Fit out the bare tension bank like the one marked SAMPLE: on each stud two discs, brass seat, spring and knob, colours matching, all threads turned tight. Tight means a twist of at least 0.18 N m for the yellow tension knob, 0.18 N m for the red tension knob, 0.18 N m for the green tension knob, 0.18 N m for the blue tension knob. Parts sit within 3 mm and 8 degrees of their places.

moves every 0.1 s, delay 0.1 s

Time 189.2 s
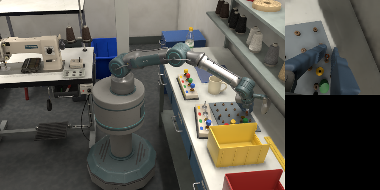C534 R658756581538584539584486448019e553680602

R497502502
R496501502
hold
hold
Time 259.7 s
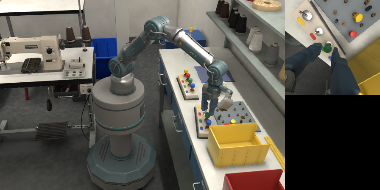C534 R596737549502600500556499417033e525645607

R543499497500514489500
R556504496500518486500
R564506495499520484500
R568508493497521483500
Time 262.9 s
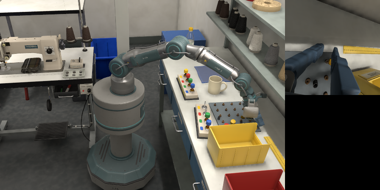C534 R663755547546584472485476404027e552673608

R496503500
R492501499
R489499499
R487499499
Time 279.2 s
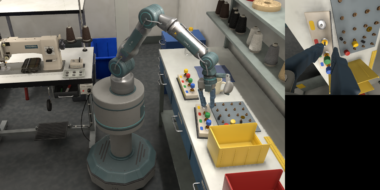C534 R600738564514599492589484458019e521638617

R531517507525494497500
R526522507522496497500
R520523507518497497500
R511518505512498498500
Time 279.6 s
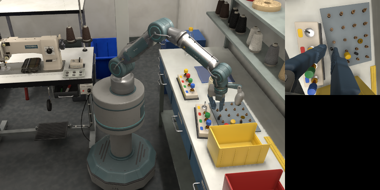C534 R613746566516595525592495461019e532652604

R505514503506500499500
R501508502
R499505502
R499501501500500499500
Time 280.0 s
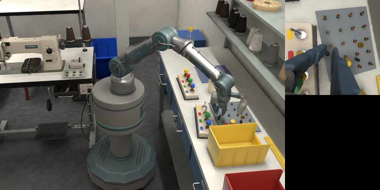C534 R615751568517593533592497462019e535656601

R500500501
hold
R499499501
hold
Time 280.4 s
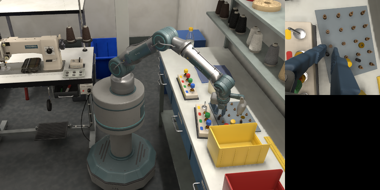C534 R615752568517593533592496462019e534656601

hold
hold
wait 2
R499501501
R499503502
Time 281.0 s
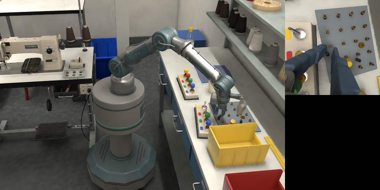C534 R615752567518593533592496462019e534656601

R499505502
R499505502
R499506501
R499506501
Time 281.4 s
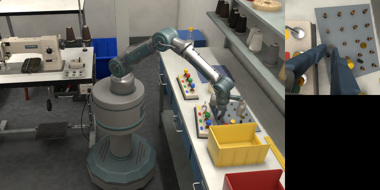C534 R615755568517593533592496462019e535657601

R499506501
R499505501500500500496
R498503501
R497501502
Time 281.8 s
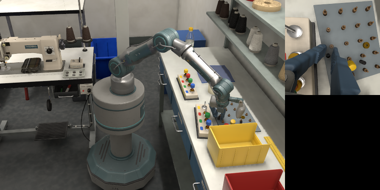C534 R615758568517593533592497462018e536658600

R497499502
hold
hold
R499499501500500500497
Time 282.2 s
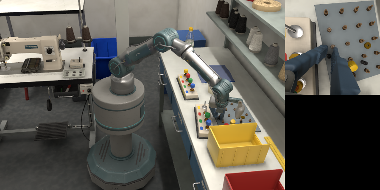C534 R614758568517593533592496462015e535658600

hold
R499499501500500500497
hold
R499498501500500500497
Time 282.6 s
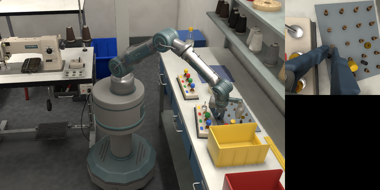C534 R614758568517593534592497462012e535658600

hold
hold
hold
R500494501
R499489501
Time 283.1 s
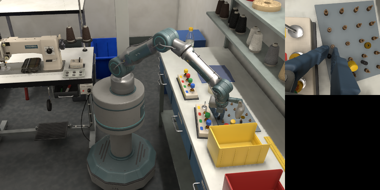C534 R614757568517593534592497462012e535658600

R497480501
R493472502499502500500
R484465504499506500500
R475464506500510500500
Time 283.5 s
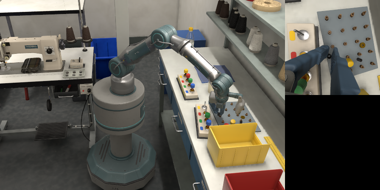C534 R611747569518593532591496458012e530651603

R469470504500511500500
R468479503500510500500
R473489502500507501500
R481496502500505501500
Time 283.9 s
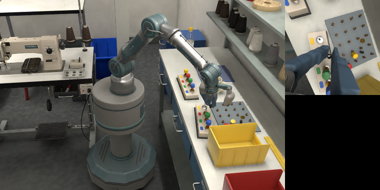C534 R599738570523593529584496446012e519640609

R489500501
R494501501500501500500
hold
R499500501
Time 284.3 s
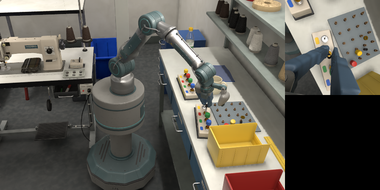C534 R596739569524593529582496443012e517639609

hold
hold
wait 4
R500500501
R501502502
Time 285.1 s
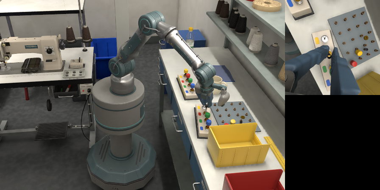C534 R596739569524593529582497444012e517639609

R500504502
R499504502
R499502501
hold
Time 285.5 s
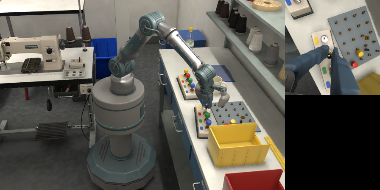C534 R596741570523593529582497444012e518640609

hold
hold
R499502501
R499505501
R499509501
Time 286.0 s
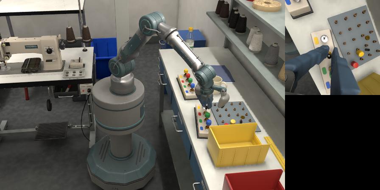C534 R596743570523593529583497444012e518640609

R499512501
R499511501
R500507501500500500507
hold
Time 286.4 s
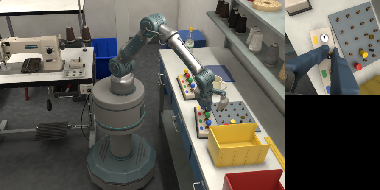C534 R596747570523593529583497444012e520641607

hold
hold
hold
R500498501
R501498500
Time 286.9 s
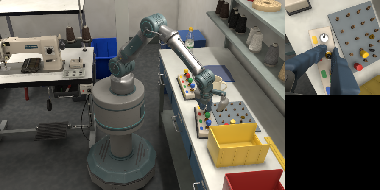C534 R596747570523593529583497444019e520641607

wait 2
R499498501
hold
R499497501
R499493501
R499488501
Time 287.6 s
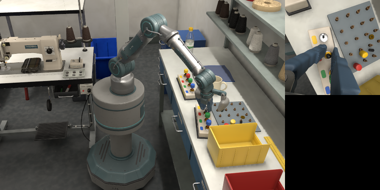C534 R597747570523593529583497444019e520641607

R500482500500498500500
R501479500499496500500
R503483499499491501500
R505488498498485502500
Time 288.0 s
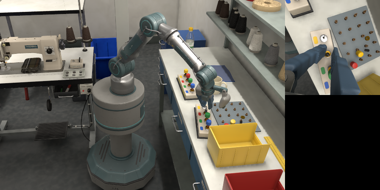C534 R597740569522593529585496447019e519641608

R508494496497478502500
R509495495496474502500
R510497494495471502500
R511499493494469502505
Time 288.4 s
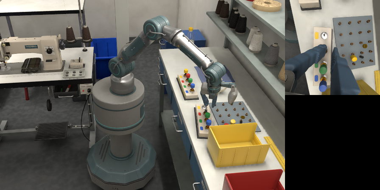C534 R601737567509595530597497478019e527647606

R511500492494468501500
R510501492495468500500
R509502491495468500500
R509503491494468499505
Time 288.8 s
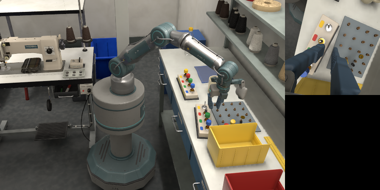C534 R606738563496597523597498525024e535655604

R509504491494468498500
R508504490495469497500
R508505489496469497500
R508506489496468496503
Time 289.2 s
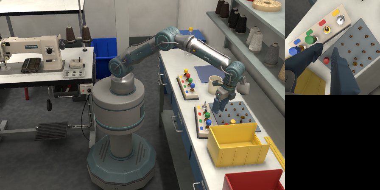C534 R610740559491599512575499566029e540659604

R508507489496468496500
R508507489496468495500
R508509489497469495500
R507509490498470495500
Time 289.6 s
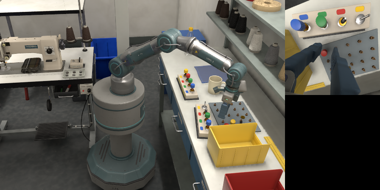C534 R614744554493600503537500593032e541660604

R505509492499475496500
R504507494499480496500
R502506496500487497500
R501505497500492498500
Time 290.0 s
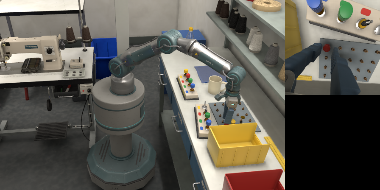C534 R616748550499600500504500600032e541661603

R501505499500495499500
R500503501
R500501501
R499500501
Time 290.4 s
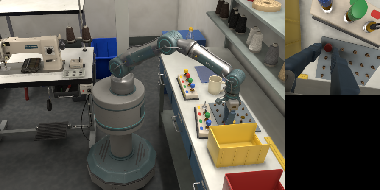C534 R617751550500600500498500600032e541662602

hold
hold
hold
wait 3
R499501501
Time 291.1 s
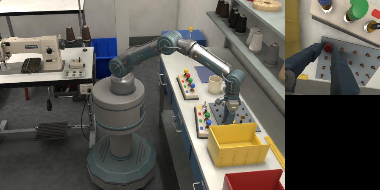C534 R617751550500600500498500600032e541662602

R499503501
R498505501
R499506501
R499507501
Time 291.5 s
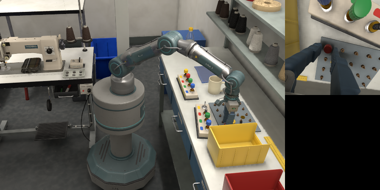C534 R617753550500600500498500600032e541663602

R499507501
R499506501
R499505500
hold
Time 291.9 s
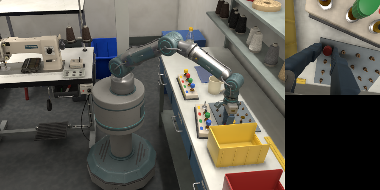C534 R617757549500600500498500600032e542664602

R499500499
R499498499499499500485
hold
R500498501500500500500
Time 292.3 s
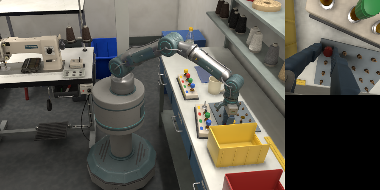C534 R616757549500600500497500600025e542664601

hold
hold
hold
R499495501
R499489501
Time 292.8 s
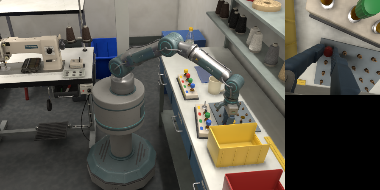C534 R617757549500600500498500600025e542664601

R497481502500498500500
R495475504500495500500
R491475508500490500500
R486479512500485500500
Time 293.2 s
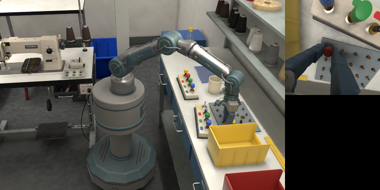C534 R616749550500600500493500600025e539660603

R480482516500478500500
R476483519500472500500
R473483521500469500500
R472485522501468501500
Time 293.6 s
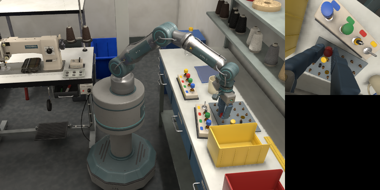C534 R607742556501600500459501591025e531648610

R472488523501468501500
R473491522500469501500
R476493519500473501500
R481496515500478501500
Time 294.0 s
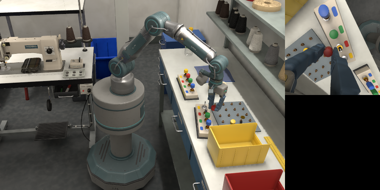C534 R596738565500600499423501564025e522638616

R487500510501485501500
R491502507500490500500
R494503504500495500500
R497503503500498500500
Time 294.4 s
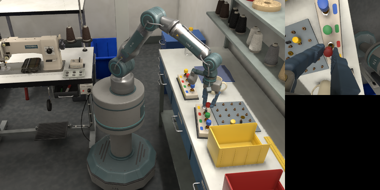C534 R591739569500600500411500546025e519636618

R499502502
hold
hold
hold
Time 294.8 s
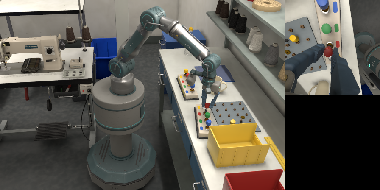C534 R590740569500600500411500546025e519636618

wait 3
R498501500
R497503500
R497504500
R499504501
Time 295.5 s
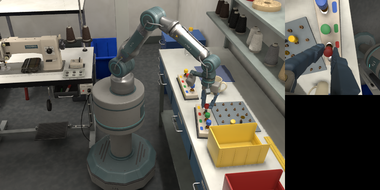C534 R590741569500600500411500546025e519636618

R499502501
R499500501500499500500
hold
hold
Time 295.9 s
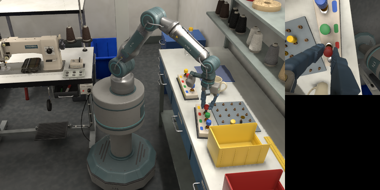C534 R590742569500600500411500545025e520637618

R499501501
R499503501
hold
R499500501
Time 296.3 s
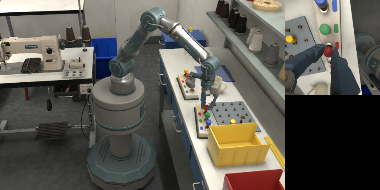C534 R590743569500600500411500545025e520637617

R499499501
hold
R499499501500503500500
R500499502499515500500
R501499503499529499500
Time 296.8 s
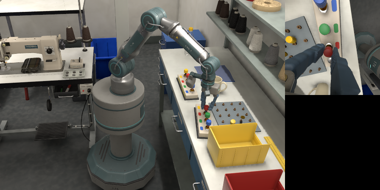C534 R590743569499600500415500553025e520637617

R503499504499543499500
R504499504500551499500
R505499503499555499500
R505499502499556499500
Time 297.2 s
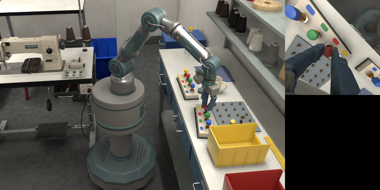C534 R591743570499600500469499595025e521637618

R506499501499556499500
R506499500498556499500
R505499498498556499500
R505499497498556499500
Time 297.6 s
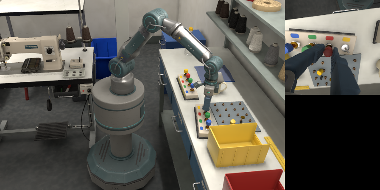C534 R594743570499600501548499588025e523639617

R504499496498555499500
R503499495498555500500
R502499494498556500500
R501499494498556500500
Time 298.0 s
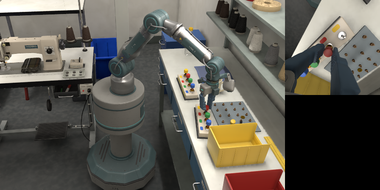C534 R596743569500600501597499526025e524640616

R499499494498556500500
R498499494498556500500
R497499494499556501500
R495499495499555501500
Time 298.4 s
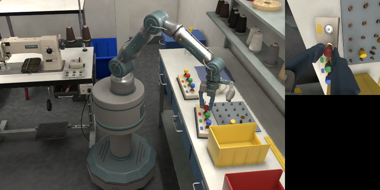C534 R595744566501600501585500447025e524640615

R494499496499555500500
R494499497499556500500
R493499498499556501500
R493499499499554501510
